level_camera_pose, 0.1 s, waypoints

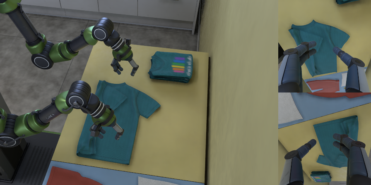R -112 1059 655, 10 99 -2, -95 10 31, 44, tips 0 -31 145, 12 30 147, -12 30 147. L -56 1058 989, 10 99 -2, 91 -10 -40, 44, tips 0 31 145, 12 -30 146, -12 -30 147. Base. Camera 1994, 0 77 63, 100 0 0
R472765414510599498405510531044t500500500i500500500m500500500 L486765497510599498591490460044t500500500i500500500m500500500 B500500500

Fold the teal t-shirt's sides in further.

R472765414510599498406510531037t500505500i500495500m500495500 L486765497510599498591490460042t500498500i500501500m500502500 B500501500
